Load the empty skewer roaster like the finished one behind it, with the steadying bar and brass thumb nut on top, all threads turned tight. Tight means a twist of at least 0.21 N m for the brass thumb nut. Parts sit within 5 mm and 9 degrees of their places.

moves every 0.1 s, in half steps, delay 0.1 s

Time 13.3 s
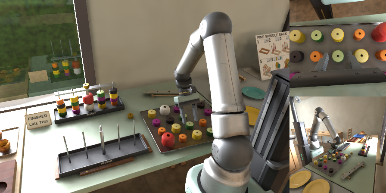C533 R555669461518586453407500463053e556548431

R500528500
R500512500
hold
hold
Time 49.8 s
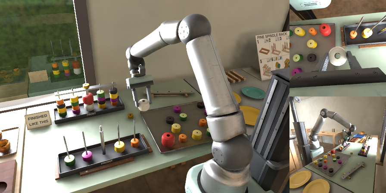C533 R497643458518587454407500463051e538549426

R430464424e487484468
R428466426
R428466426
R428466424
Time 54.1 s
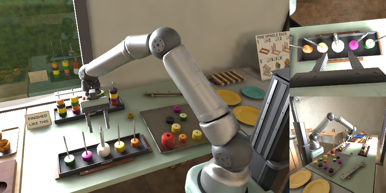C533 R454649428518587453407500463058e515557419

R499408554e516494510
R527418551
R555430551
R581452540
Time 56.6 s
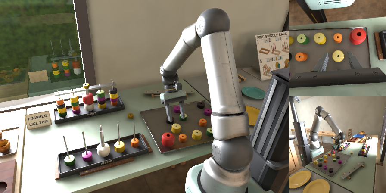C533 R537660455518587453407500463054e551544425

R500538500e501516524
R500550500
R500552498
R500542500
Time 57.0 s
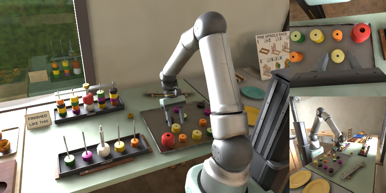C533 R537669455518587453407500464054e551548429

R500528500
R500512500
hold
R500500500
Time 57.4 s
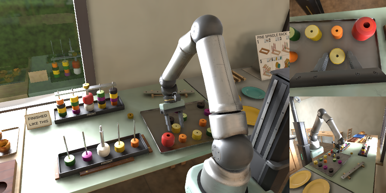C533 R537674455518587453407500463054e549551433

hold
R500500500500500500483
hold
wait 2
R500496500
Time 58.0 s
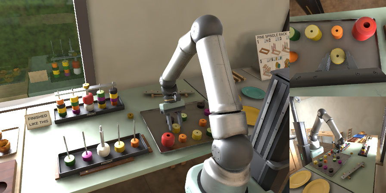C533 R537674455518587453407500463040e549551433

R500482500
R498464498
R486440492
R470422487
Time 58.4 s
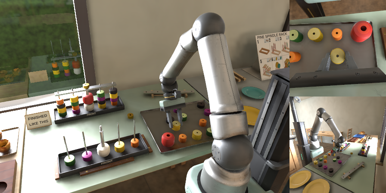C533 R537668455518587453407500464040e550549430

R455418479
R445420475
R437422472e499474456
R435426470
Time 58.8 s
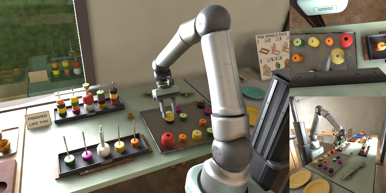C533 R526650450518587454407500463040e549541419

R431436468
R421446464
R417458462
R413466460
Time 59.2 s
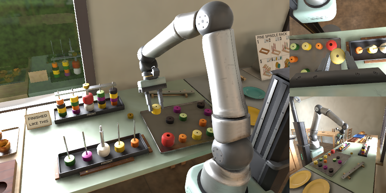C533 R510637443518587454407500463040e548537411

R411472458
R409478456
R409484456e470512505
R407490458e466516509
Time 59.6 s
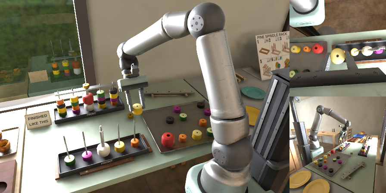C533 R490631433519587454407500463040e541538408

R407494458e460518509
R405496456
R409498456
R409500456
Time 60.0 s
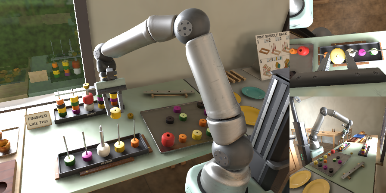C533 R469629424519587454407500463040e532542410

R407500456
R405502456
R407504456
R409504456e440544503
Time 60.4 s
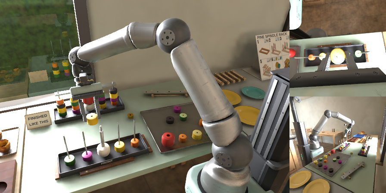C533 R449630414519587453407500463040e520549411

R409506458
R417510462
R437514470
R462514481
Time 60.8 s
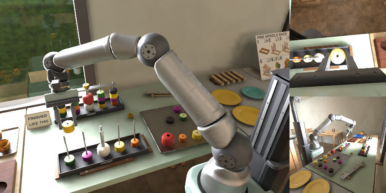C533 R430631405519587453407500463040e506559410

R482508492
hold
hold
hold
hold
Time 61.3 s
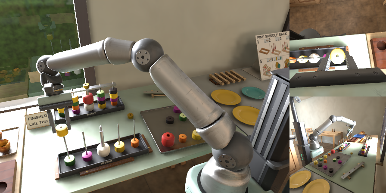C533 R426633403518587453407500464040e501563409

R500506500
R502512500
R502518502
R500524502
R500532500
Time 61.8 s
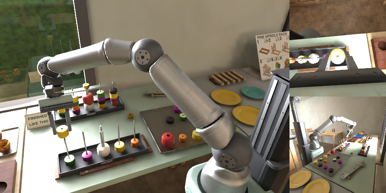C533 R427635403518587453407500463040e501563410

R500540500
R500560500
R500578500
R500586500
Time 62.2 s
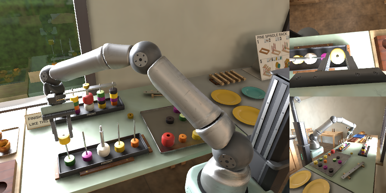C533 R427645404518587453407500464040e499566411

R500582500e482534516
R500564500
R500542500
R500524500
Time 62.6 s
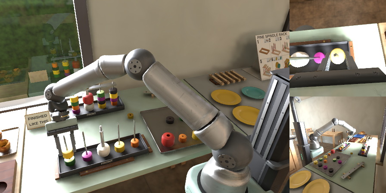C533 R426662404518586453407500463040e496573414

R500514500500500500509
hold
hold
R500500500
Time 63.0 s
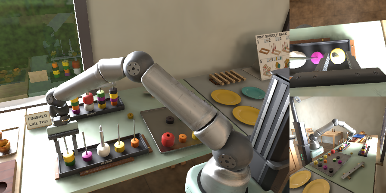C533 R427666403518586453407500463049e495575414

hold
hold
R498482504
R496460510
R492434518
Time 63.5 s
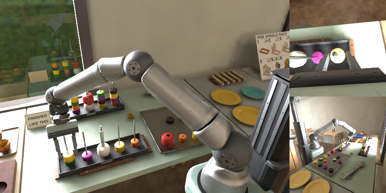C533 R426663404518587453407500463049e495574414

R493414522
R499402526
R511402528
R539418529500502500500
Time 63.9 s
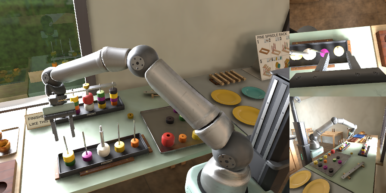C533 R426644409518587453407500463049e498569413

R567434530
R585450528500502500500e572436506
R593464526500504498500
R599474526500504498500
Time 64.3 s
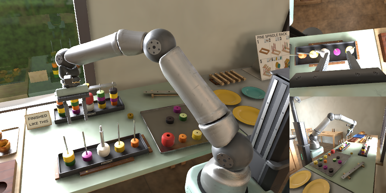C533 R441631416517587453406500465049e510557413

R601482524500504500500
R601490524500504500500
R603494522500504498497
R601502522500504498497
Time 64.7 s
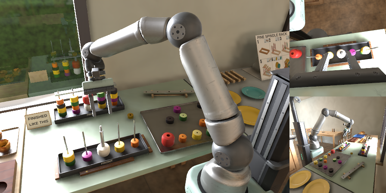C533 R463627421515587453405500469049e527544410

R601508524500504500500
R601514524500504500500
R601520522500504498500e548480489
R599528522500504498500
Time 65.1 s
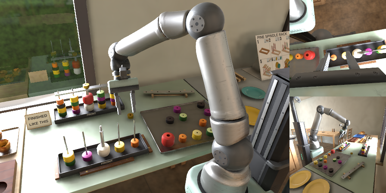C533 R486629426514587452404500472046e540537405

R597532522500504500500
R593538522500504500500
R593542522500504498500
R591546520500504498500
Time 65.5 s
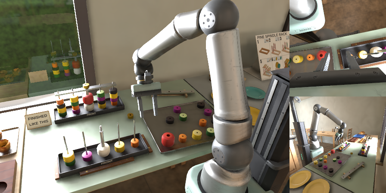C533 R507637430512587452403499475046e548534403

R589550520500504500500
R589552522
R589552520500504498500
R584554518e521510532
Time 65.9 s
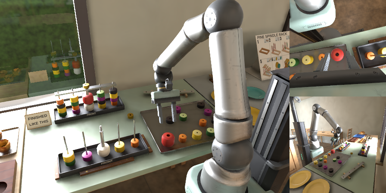C533 R527648435511586451402499478046e552535406

R576554518502502500500
R558544515502502500500
R534532507
R514518504
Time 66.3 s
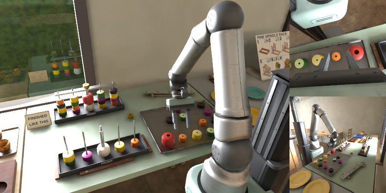C533 R542659438510587451402500480046e556537413

hold
R500500500500500500500
hold
R500502500
R500518500
R502538502
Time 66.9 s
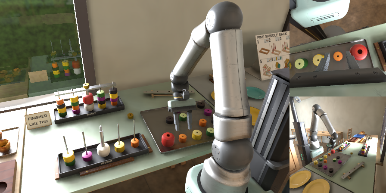C533 R543661438510587451402500480046e556538415

R502550502
R500552500
R500542500
R500526500
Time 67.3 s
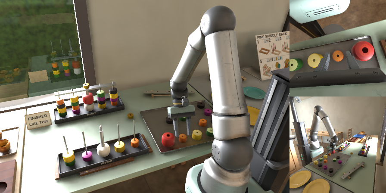C533 R543671438510586451402500480046e554543423

R500512500
hold
hold
hold
R500500500500500500484
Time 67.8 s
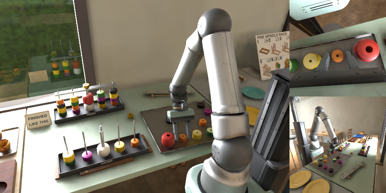C533 R543674439510587451402500480046e553545425

hold
hold
hold
R500490500
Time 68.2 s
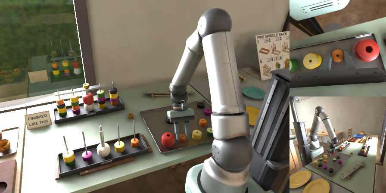C533 R543674439510587451402500480033e553545425

R500470500
R496444498
R486420496
R470406493
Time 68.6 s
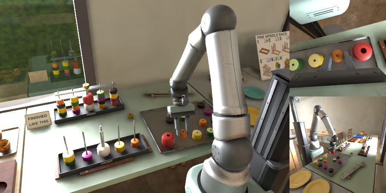C533 R542665438510587451402500480033e554541420

R452408485500498500500
R438414482498496500500
R429420480498496500500
R421430478498496500500e497488466
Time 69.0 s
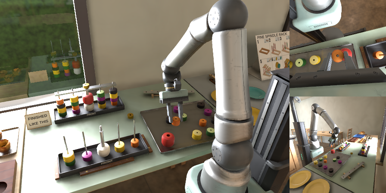C533 R531645435511587452402500478033e554534405

R411442474500496500500e492494480
R405456474500496500500e484500492
R399468470498494500500
R399476470498494502500
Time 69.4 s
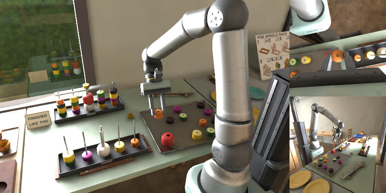C533 R511633430513587452403501475033e552532399

R397484470500496502500
R397488470500496500500
R395494471500494500500
R395498471
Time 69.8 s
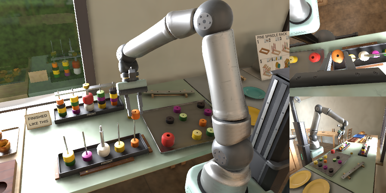C533 R488630423515587452404501471033e544535402

R395500471500496502500
R395502471500494502500e443534527
R395504471500494500500e439538527
R397504470500496500500
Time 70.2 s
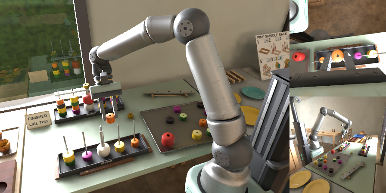C533 R465630416517587453406500467033e532541408

R399508470500496502500
R415512476500496502500
R440516483
R466514491
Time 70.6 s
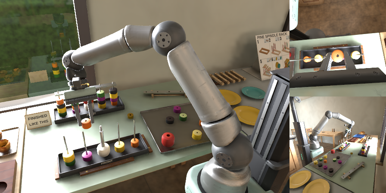C533 R445632411519587454407500464033e517551411

hold
hold
hold
hold
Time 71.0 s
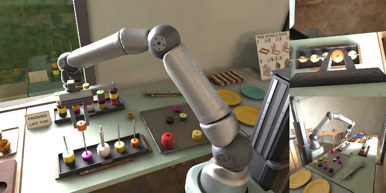C533 R442633410518587454407500464033e513553411

R500504500
R500510500
R500520500
R502526500
R502532500
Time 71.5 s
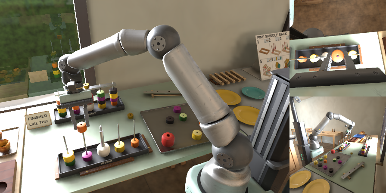C533 R442635410518587454407500464033e513554412

R500540500
R500562500
R500580500e480530520
R500588502
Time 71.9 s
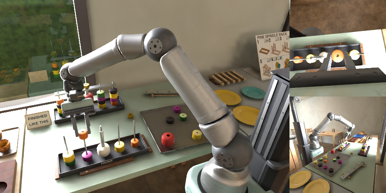C533 R442645410518587454407500464033e510557413

R500584502
R500564500
R500542500
R500526500
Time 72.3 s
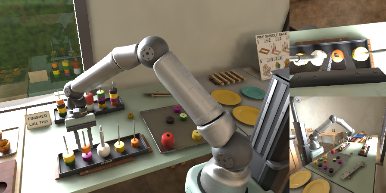C533 R442663410518587453407500464033e506564417

R500514500500498500510
R500506500500498500508
R500502500500500500500
hold
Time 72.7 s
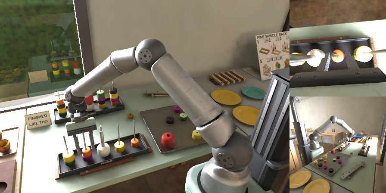C533 R442667410519587454407500463041e504566418

hold
hold
R496482508
R492462520
R487438534
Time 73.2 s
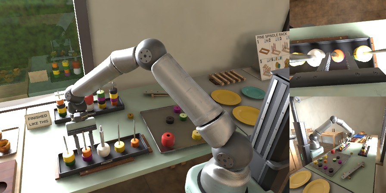C533 R442665411518587454407500463041e505565418

R489424544
R515430556
R548450565e542474519
R574474564e553470523
